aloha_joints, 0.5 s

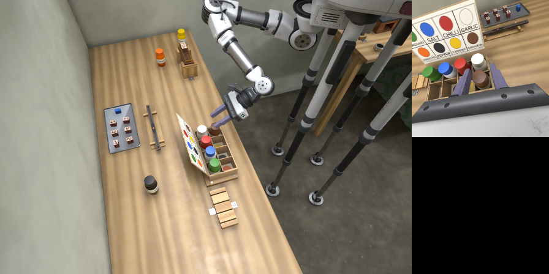R joints -2 102 -105 142 -144 95 118, 497 373 920, 69 43 -58, 52 -86 -1, 43. Torso joints 621. Base. Camera 356 1015 1755, 15 -55 -82, -96 -26 0
[-0.030, 1.781, -1.831, 2.479, -2.508, 1.664, 2.066, 0.39, 0.621, 0.000, 0.000, 0.000]

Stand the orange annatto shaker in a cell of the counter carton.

[0.161, 1.809, -1.761, 2.450, -2.379, 1.761, 2.126, 0.56, 0.619, 0.000, 0.000, 0.000]
